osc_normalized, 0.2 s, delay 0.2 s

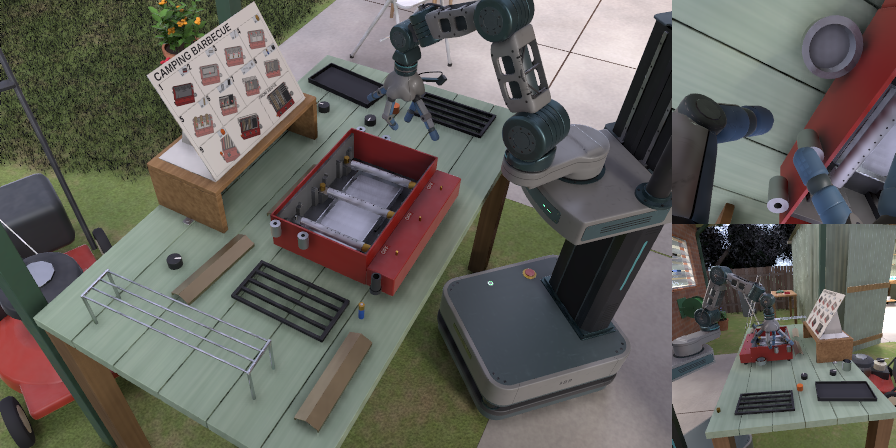R 404 -313 158, 0 0 -100, 91 42 0, 30, tips 0 -25 157, 124 0 138, 0 25 157, -124 0 138. Base. Camera 951 957 1167, -19 -67 -72, -96 28 -1

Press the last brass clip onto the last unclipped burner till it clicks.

[-0.285, -0.030, -0.049, 0.004, 0.009, -0.188, 0.62, 0.000, 0.000, 0.000, 0.000, 0.000, 0.000, 0.000, 0.000, 0.000, 0.000, 0.000, 0.000, 0.000, 0.000, 0.000]
